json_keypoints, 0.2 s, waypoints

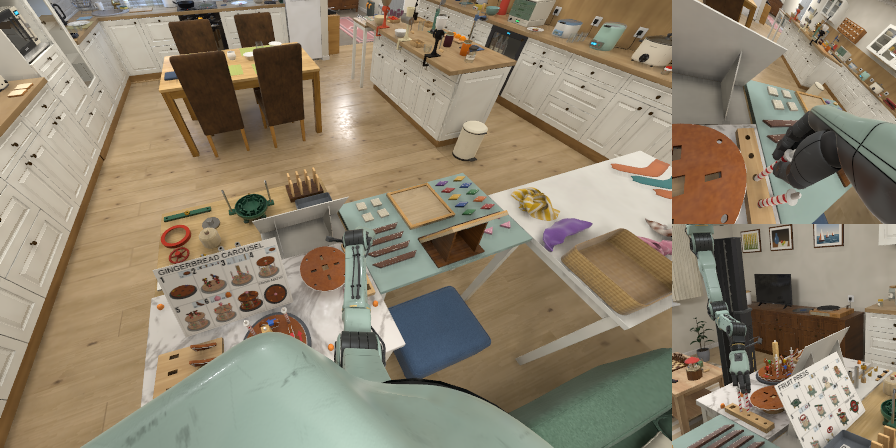R 506 495 152, 0 1 -100, 86 51 0, 2, tips 20 45 148, 30 65 150, 9 67 150, -14 48 74. Base. Head 54 50. Camera 75 63 1038, 38 52 -77, 81 -59 0
{"arm": {"points": [506.2, 494.1, 272.0, 496.5, 489.4, 152.0, 515.4, 500.5, 152.0], "thumb": [19.7, 44.8, 148.3], "index": [30.2, 65.1, 150.0], "middle": [8.6, 66.7, 149.6], "ring": [-13.6, 48.5, 73.7]}, "base": [0.0, 0.0, 0.000], "head": [0.938, 0.873]}

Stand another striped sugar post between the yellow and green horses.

{"arm": {"points": [503.5, 492.5, 314.1, 492.2, 487.1, 194.4, 507.8, 499.6, 194.0], "thumb": [20.7, 52.8, 146.3], "index": [29.6, 62.3, 148.6], "middle": [8.3, 62.6, 147.9], "ring": [-13.6, 49.5, 70.7]}, "base": [-0.1, -0.2, 0.000]}
